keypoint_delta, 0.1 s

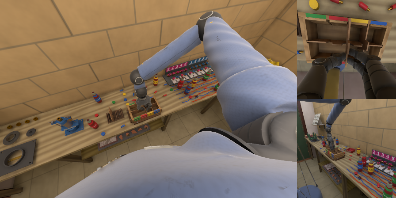R -32 795 418, 6 100 4, 91 -7 40, 0, tips 0 -11 176, 15 11 178, -15 10 178. Base. Head -15 57. Camera 1726, 0 84 54, 100 0 0

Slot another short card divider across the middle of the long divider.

R500515500500500501500500501t500515493i500488495m500488495
